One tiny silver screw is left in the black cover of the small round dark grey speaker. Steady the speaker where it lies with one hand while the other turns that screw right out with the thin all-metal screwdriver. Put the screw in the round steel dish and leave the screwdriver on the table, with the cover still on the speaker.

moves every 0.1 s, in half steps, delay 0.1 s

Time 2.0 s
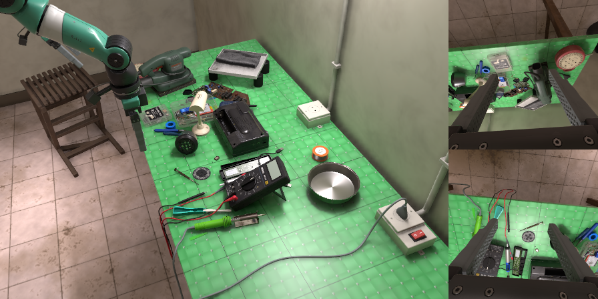C543 R437672451500600500466500594080e394568447 L369672557545588516466500594080e294583530

hold
B502498497
B508494490
B516487479
B524480468
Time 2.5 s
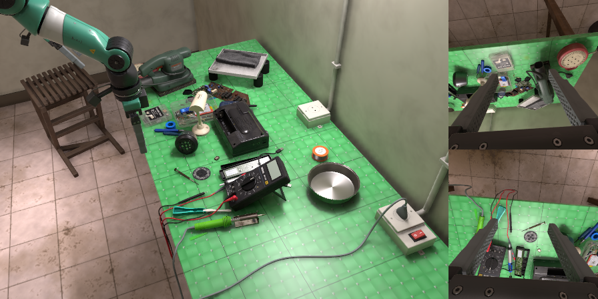C543 R440673446500600500469500595080e396568443 L375672555546588515469500595080e300583529

B530473458
B536467450
B542463443
B546459437
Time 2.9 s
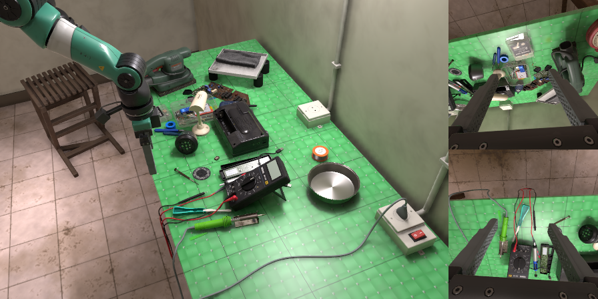C543 R449673426500600500480500598080e404568432 L398672542547588509481500598080e316583527

B548456433
B550454430
B551453429
B550453430
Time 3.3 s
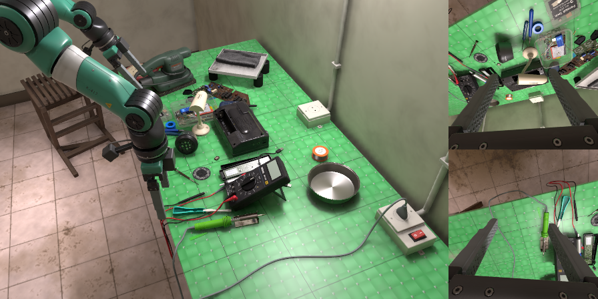C543 R460672392500600500501500600080e417568407 L433672515548588500501500600080e349583517

B548455432
B545458436
B542462441
B537467449
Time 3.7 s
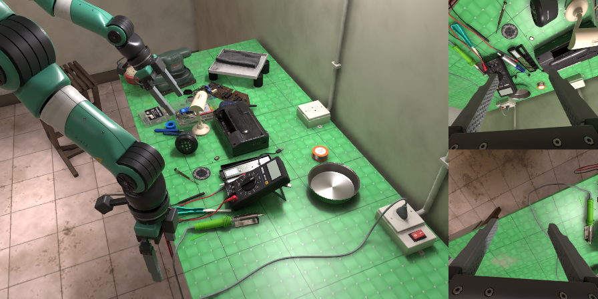C543 R463672356500600500520500598080e424568378 L462672482547588490520500598080e380583501

B531473457
B525479466
B518485476
B510492487
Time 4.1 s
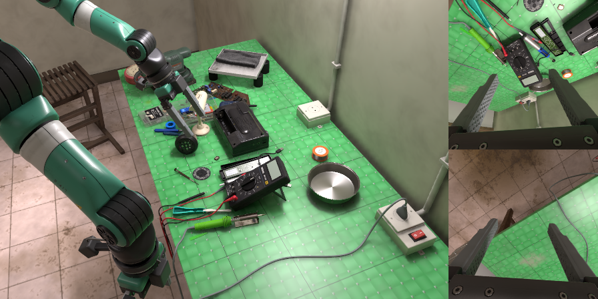C543 R462672333500600500533500594080e425568357 L476672458545588484533500594080e401583485

hold
hold
hold
hold
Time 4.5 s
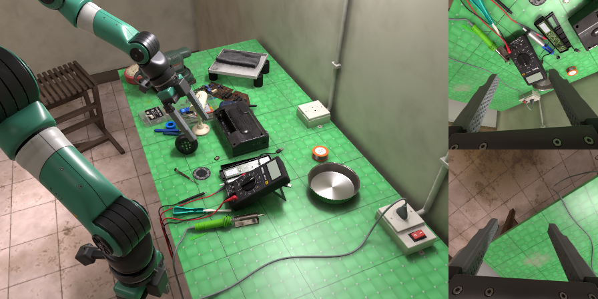C543 R461672332500600500533500594080e425568356 L477672457545588484533500594080e401583484

hold
R512502484493502491460 L500504502496490503460
R529502462485504478460 L499508504491478507460
R556496423469508456460 L497516507482456513460
R579482388452512436460 L493524509472436518500
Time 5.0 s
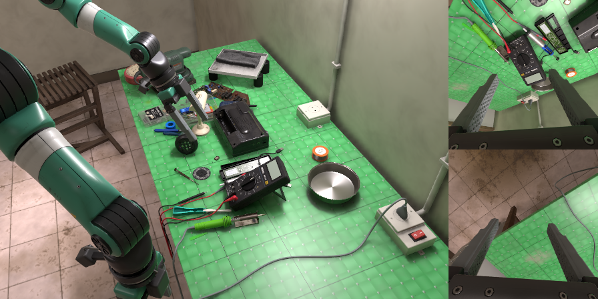C543 R464673329507600495535502594063e422571358 L477672458544588485527503596080e402583483

R585452361438516422470 L492532513467420523500
R579418349429518413500 L490534514463412525460
R560378354425518412500 L488534514464408527468
R536350370423516414500 L488532514465406527500
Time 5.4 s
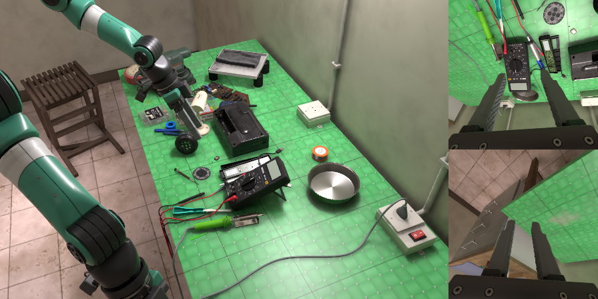C543 R477665307543582463546515587026e412577361 L475677459540591486483522596040e405584482

R507326394424516418500 L486532514467404527500
R486316419425512426500 L488530514467404525500
R477322451418500447500 L486530514469402525500
R477336481408488475500 L486528514469402525500
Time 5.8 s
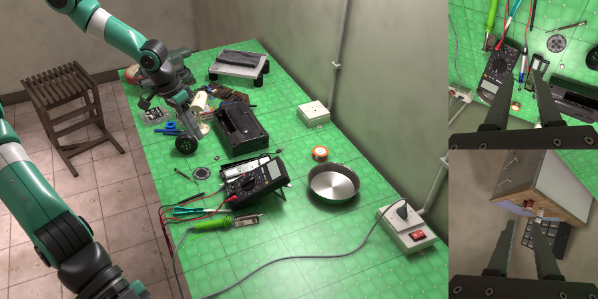C543 R479639290566536434561525575026e402581367 L473682462533594488434532568030e409584480

R493362519396474505500 L486528512471402524500
R507386551389466526500 L486526512473402524500
R520412580384460539500 L486524512475400524500
R525430602383458543500 L485524510477400525500
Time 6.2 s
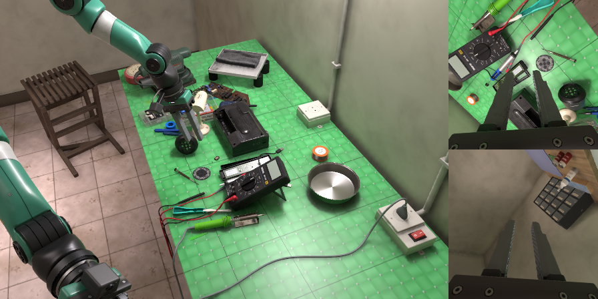C543 R478617293576500435550564558026e397583371 L471687464526596489405528517030e413585479

R525448622381454543500 L485522510477400525500
R524466638383452543500 L483522510479400523500
R520488653383448541500 L483520510481402523500
R511508664384444539500 L483518508483408523500
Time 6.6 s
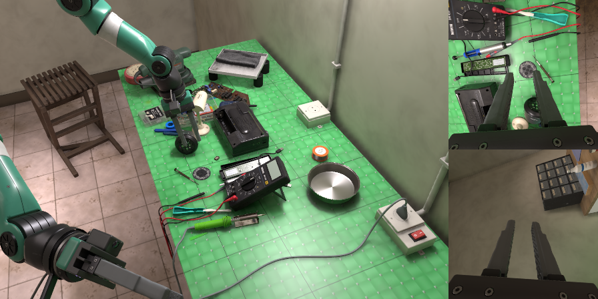C543 R482609312591486461520597512026e392584375 L468691465519598489409513461030e417585478

R499532674386440536500 L489514506486424518500
R485552678390436534500 L492508503492444513500
R467572676396432533500 L494504503495468507500
R452586671401430530500
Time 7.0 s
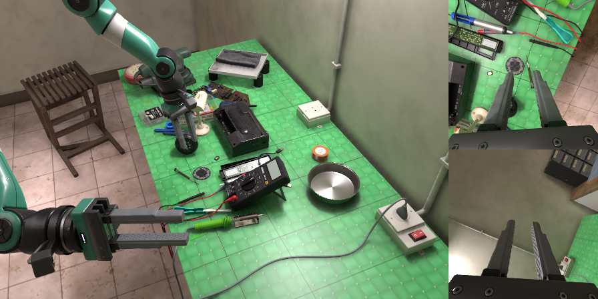C543 R482613339600493500506589455026e388585380 L467693466514598489431501427030e419585477

R436594657411428529500
R427594640423432525500
R432578607442444520500
R446558574460458516500
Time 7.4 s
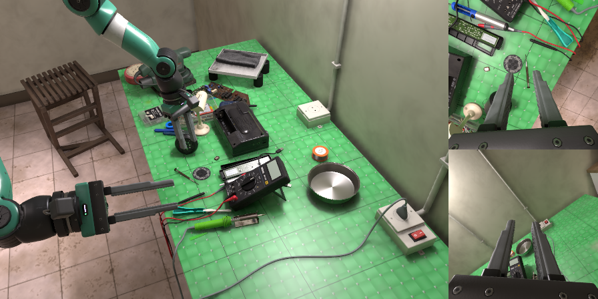C543 R472628364592517534518560422026e385585385 L466693466513598489434500425030e419585477

R467534541477474509500
hold
R495506507
R498502502
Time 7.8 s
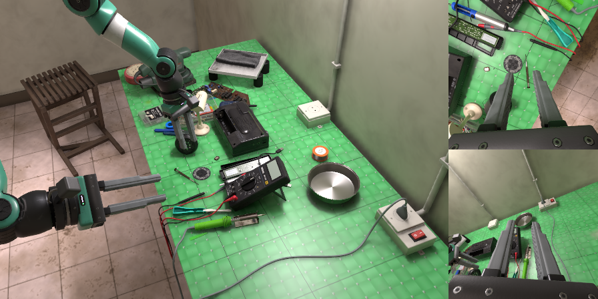C543 R467633371585527544527550418026e385585385 L466693466513598488434500425030e419585477

hold
hold
R500504500 L500504500
R500512500e500514500 L500514500e502514500
R500528500e500528500 L500528500e502528500
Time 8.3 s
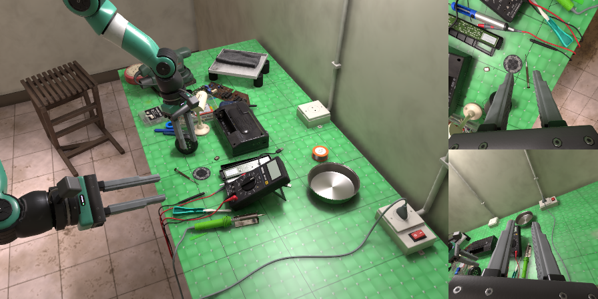C543 R466634371585527545527550418026e385585385 L466693466513598488434500425030e419585477

R500544500e500544500 L500546500e504544499
R500560500e501552496 L500560500e512552498
R500564500e503556495 L500564500e512556498
R500564500e503556495 L500564500e510556499
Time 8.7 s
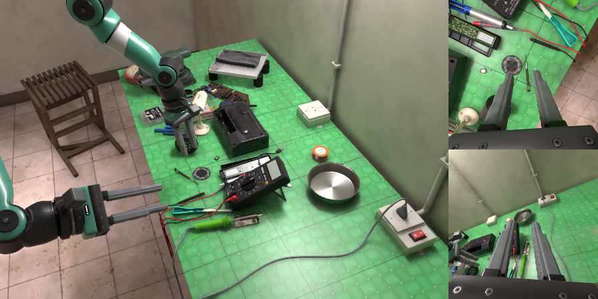C543 R466642371585527545527550418026e385593385 L466702466513598488434500425030e421593477

R500560500e500556498 L498560500e506556499
R500556500e500556500 L500556500e502556500
R500554500e498556502 L500554500e500556500
R500552500e498556502 L500552500e498556500
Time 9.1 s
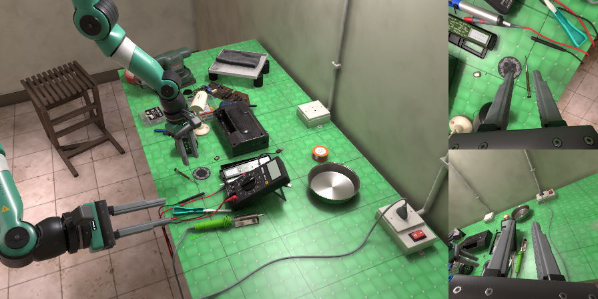C543 R467652371585527545527550418026e385602384 L466712466513598488434500425030e422602477

R500554500e498556502 L500554500e500556500
R500556500e500556500 L500554500e500556500
R500556500e500556500 L500556500e502556500
R500552500e498556502 L500552500e496556501
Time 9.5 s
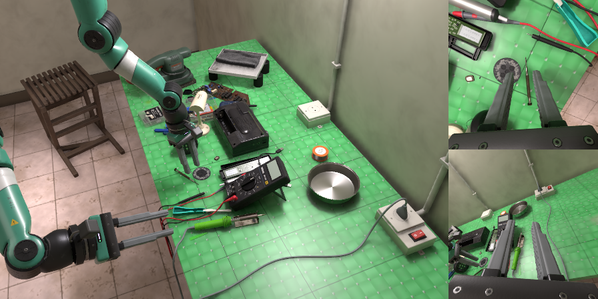C543 R466660371585527545527550418026e385608385 L466719466513598488434500425030e422608477

R500542500e495556507 L500542500e484556502
R500528500e495540507 L500526500e484540502
hold
hold
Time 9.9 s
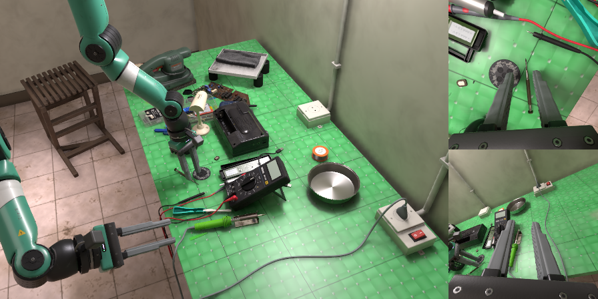C543 R466666371585527545527550418026e385618385 L466726466513598489434500425030e419618477

hold
L500502500
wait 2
L500502500500500500484
L496504499
L493508497
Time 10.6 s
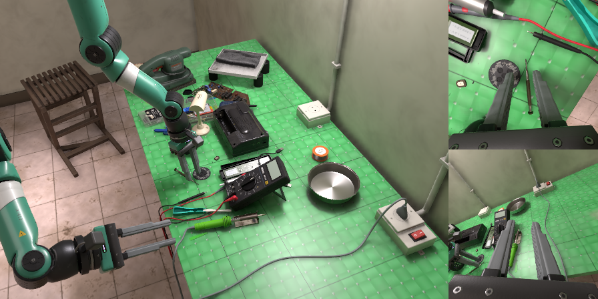C543 R467666371585527545527550418026e385618385 L466726466513598488434500425030e420618477

L492510497500498502500
L492512497
L492512497
L492514497
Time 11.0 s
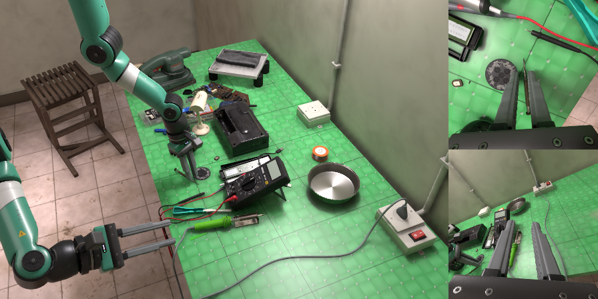C543 R467666371585527545527550418026e385618385 L465727466513599489435500424014e421618477

L495514497
L498512498
L497510496
hold
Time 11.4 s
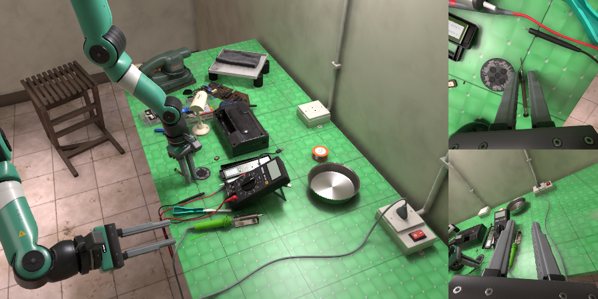C543 R467666371585527545527550418026e385618385 L464730465513599489435500424014e423618477

L495504495
L495502495
L493502493
hold
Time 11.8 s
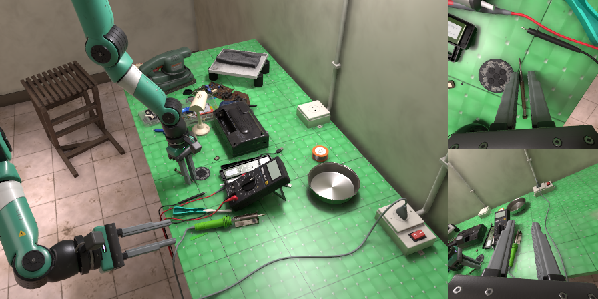C543 R467667372585527545527550418026e385618385 L464730465513599489435500424014e423618477

L500500500
hold
hold
hold
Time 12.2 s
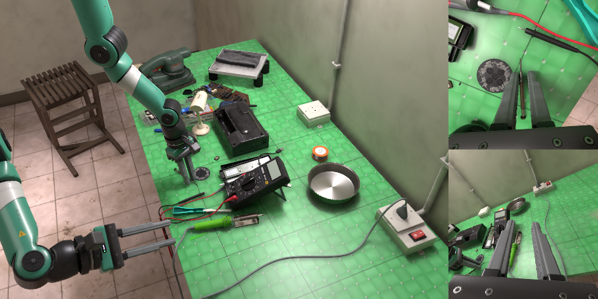C543 R466667371585527545527550418026e385618385 L463730465513599489435500424014e423618477

hold
hold
hold
L498500498
L495500497500502498500
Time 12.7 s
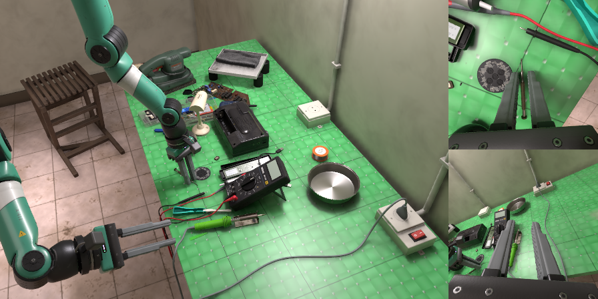C543 R467667371585527545527550418026e385618385 L464730465513599489435500424014e423618477

L493500497
L495502497
hold
hold
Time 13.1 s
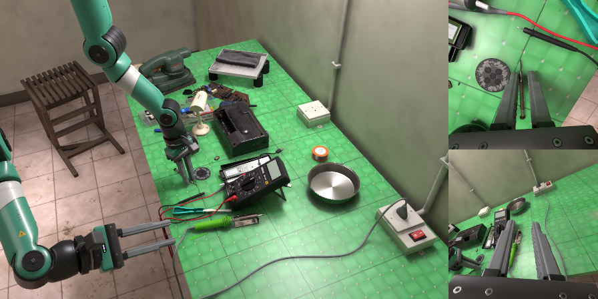C543 R467667371585527545527550418026e385618385 L463730464513598489434500425014e423618477

L500504500
hold
L500504500
L500504500
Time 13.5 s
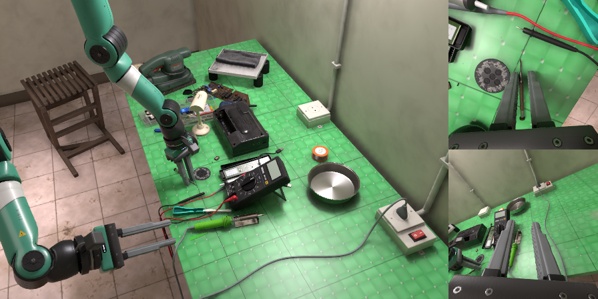C543 R466667371585527545527550418026e385618385 L463731464513598488434500425014e423618477

L500500500
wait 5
L500500500500500500486
hold
hold
hold
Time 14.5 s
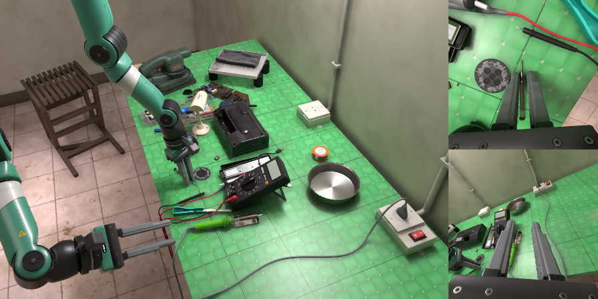C543 R466667371585527545527550418026e385618385 L463731464513598488434500425005e423618477

hold
hold
hold
hold
L512486498499500496500
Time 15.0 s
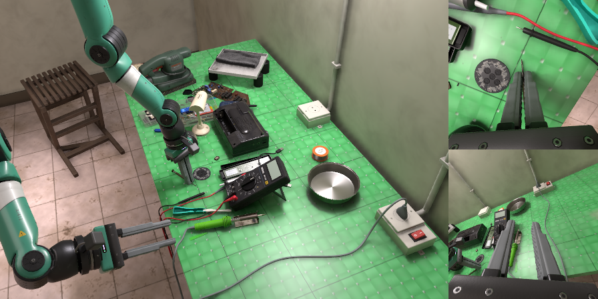C543 R467667371585527545527550418026e385618385 L463731464513598488434500425003e423618477

L528468496499500490500
L563444491497498478500
L599424486495498464500
L625406482493498452500
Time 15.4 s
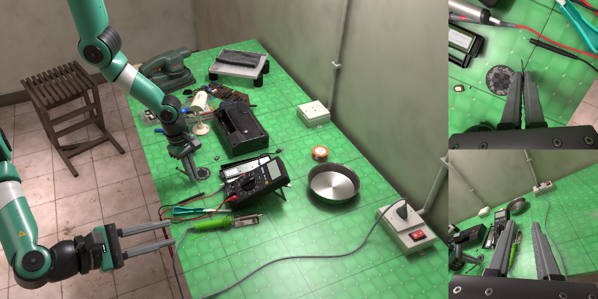C543 R466667371585527545527550418026e385618385 L471723463523597487435505424003e417618478

L637392480492498447500
L635380481492498445500
L626374480494502444500
L605384473505520449500
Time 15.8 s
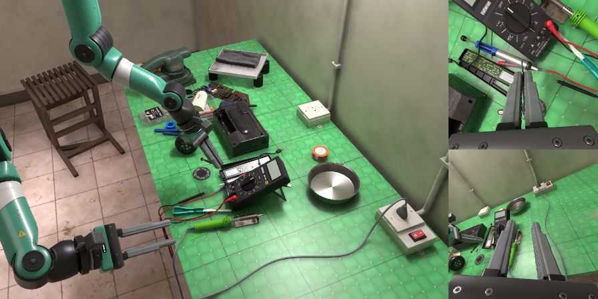C543 R467667371585527545527550418026e385618385 L493705460550585484439521423003e413618479

L581406462518542453500
L554436452533562461500
L533462447542576468500
L518478443551582473500
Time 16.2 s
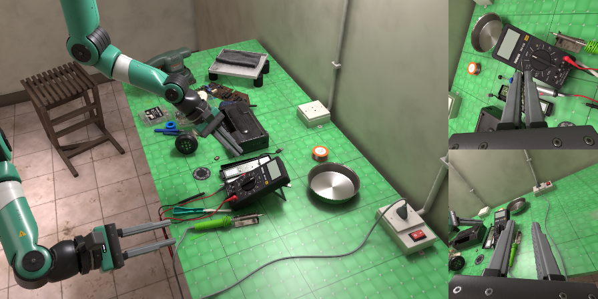C543 R467667371585527545527550418026e385618385 L503693453563575478428546447003e412617479

L512484442553584472500
L510486440555584472500
L505488439554584470500
L503486439554584468500
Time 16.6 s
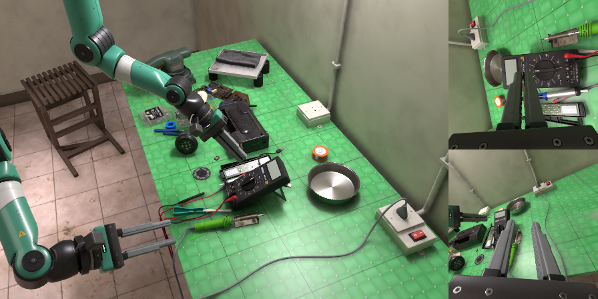C543 R467667371585527545527550418026e385618385 L505690444563572471425566500003e415618479

L503486437554584466500
L501486437553584464500
L499486437553584462500
L497486438553582460500
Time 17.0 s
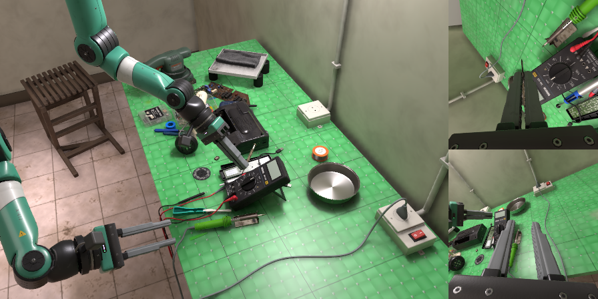C543 R467667371585527545527550418026e385618385 L506688434561570463451570551003e417618478

L495484438553582458500
L495484436551582458500
L493484436550580456500
L491484435550580454500
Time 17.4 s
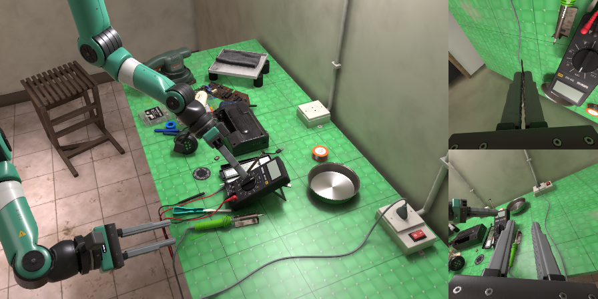C543 R467667371585527545527550418026e385618385 L505686425559568457491559580003e419618478

L489484435550580452500
L485484436550580451500
L483484436547578449500
L483482436547578447500
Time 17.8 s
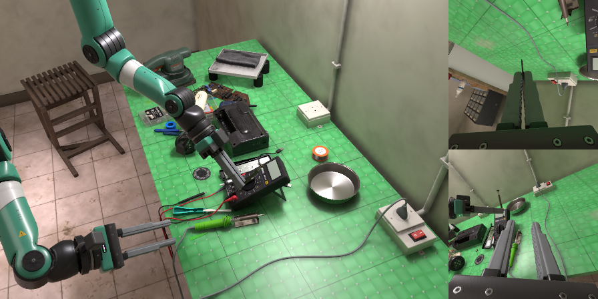C543 R467667371585527545527550418026e385618385 L503683413556565449547526584003e422618476

L481482436547578447500
L479482436545578445500
L477482435544576443500
L475482435542576441500
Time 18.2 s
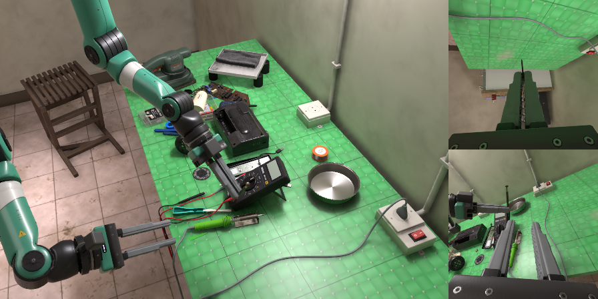C543 R467667371585527545527550418026e385618385 L499680403552563442581488558003e424618474

R502500500 L475482435542576439500
R511502505 L471482437540576438500
R524508513 L469482438540574438500
R548514525 L469482440538572438500
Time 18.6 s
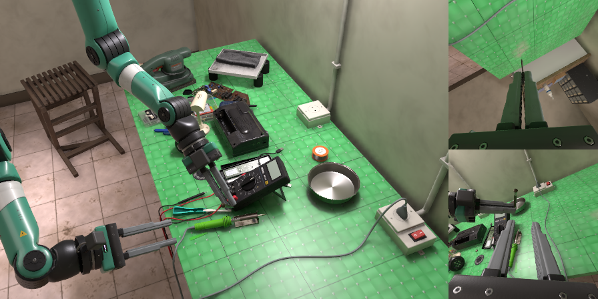C543 R468667372585527545527550418026e385618385 L495678393547560435585450515003e425617472

R568522537 L469482442534568441500
R577524542 L473486453527554450500
R572524540 L481488466519540463500
R559520532 L489492481511524478500
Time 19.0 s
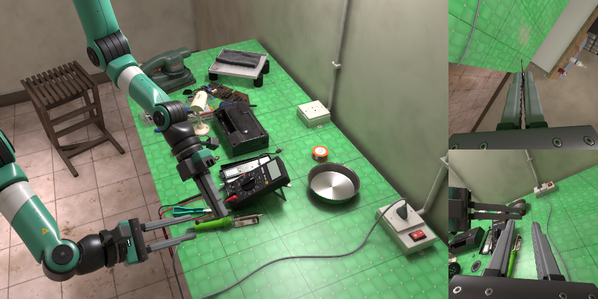C543 R478670377585527545527550418026e387618382 L491675385543559431568429482003e426617470

R544516524 L495496491
R528510514
R518506510
hold
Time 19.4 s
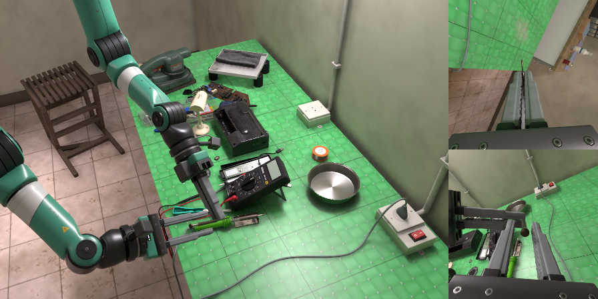C543 R485672381585527545527550418026e393617379 L490675383541558430561425474003e426617470

hold
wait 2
R504502501
R504502501500500500474
R504502501
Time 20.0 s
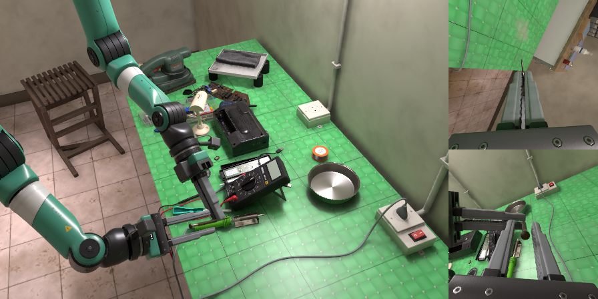C543 R486673382585527545527550418026e394617378 L490675383541558430561425474003e426617470

hold
hold
hold
hold
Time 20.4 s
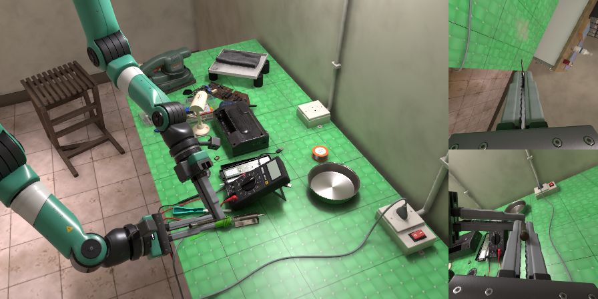C543 R486673382585527545527550418005e394617378 L490675384541558430562425474003e426617470

hold
hold
hold
hold
L500500500500500500527
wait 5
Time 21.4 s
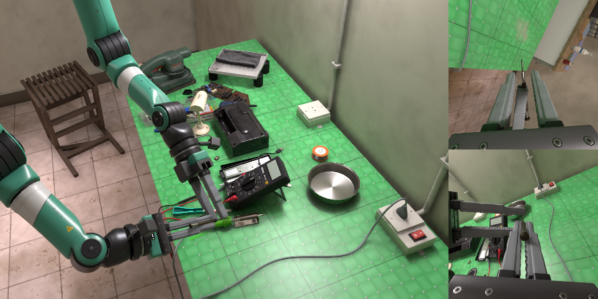C543 R486673382585527545527550418005e394617378 L490675384541558430562425474030e426617470

L495494507
L487482522
L503460548497492496500
L537432578493482491500
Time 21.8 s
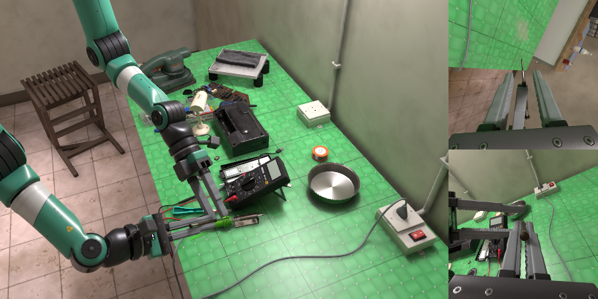C543 R486673382585527545527550418005e394617378 L489673385541558430561425474030e424618473

L572400583483472482500
L592370566473470469500
L589342528462474457500
L573316490454480446500
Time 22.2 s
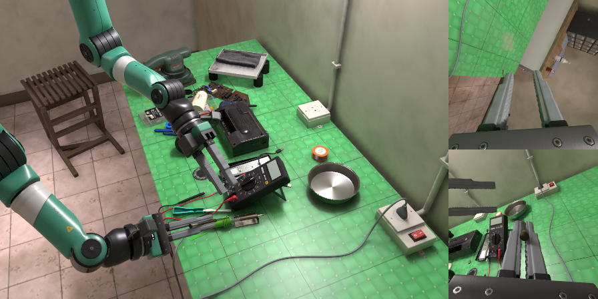C543 R486673382585527545527550418005e394617378 L500657397556546432556418490030e419618478

R500498500 L552296468447484441540
R498496500504500501500 L531284461443488437540
R494490501511502505500 L510278468438492436540
R490484501519502505500 L491278481439492438535
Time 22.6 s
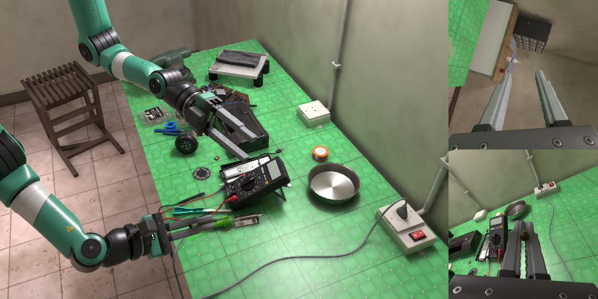C543 R486673382585527545527551418005e394617378 L508630393570512430531406515045e419618478

R486478504525504508500 L478284499432492445500
R482474505530504510500 L471294520421492459500
R480470505534504513500 L474318546408494479500
R479468505536504515500 L490356570395498503500
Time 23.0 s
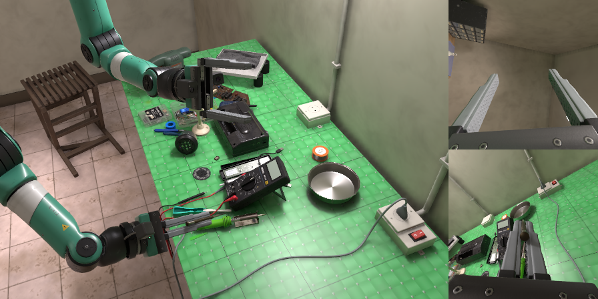C543 R484669382585525547522563426005e390618380 L505591393569461440500416554080e422618475

R479468507536504515500 L511402591384502525500
R477470507537504517500 L529446605381504541500
R475470508537504517500 L542488609380502551500
R475470508537504517500 L548528606383500559500
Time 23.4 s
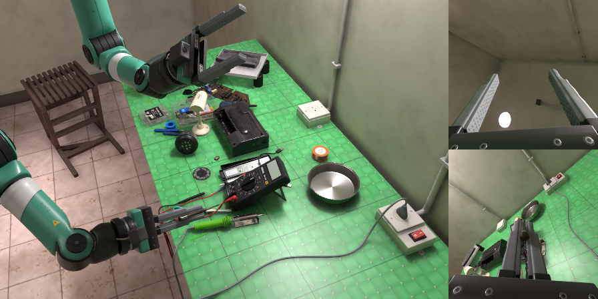C543 R480664383584523550514579440005e387618383 L507575407576442471508464593080e423618473

R475472508535502519500 L548570596386496565500
R475472508535502519500 L544608581391494572500
R473472510533502521500 L531642558396492579500
R471474510533504521500 L511672535404490589500
